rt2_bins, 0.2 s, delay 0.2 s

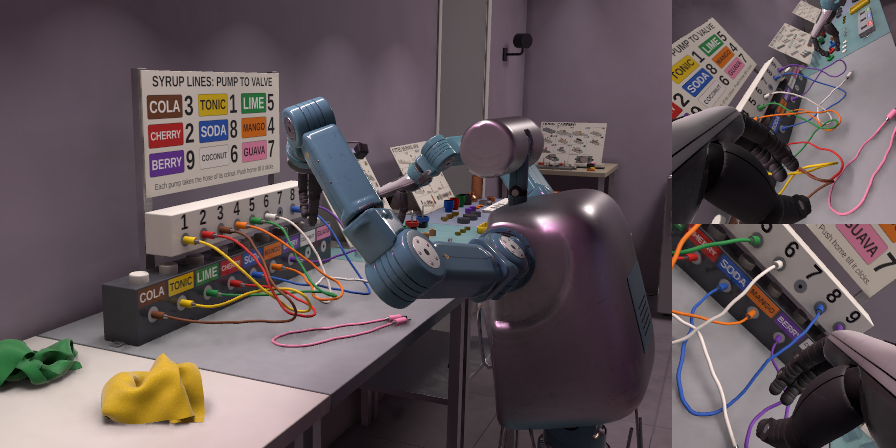R 500 -179 172, 11 -3 -99, 99 -2 11, 25, tips 16 27 125, 24 67 125, 7 67 126. L 423 369 288, 9 -17 -98, -58 79 -19, 25, tips 15 -27 124, 24 -67 126, 6 -67 125. Base. Camera -231 1576 520, 44 -88 -18, -89 -45 0

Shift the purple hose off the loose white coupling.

0 127 118 112 131 132 101 189 128 128 128 128 128 128 128 128 128 128 128 128 128 128 128 189 128 128 128 128 128 128 128 128 128 128 128 128
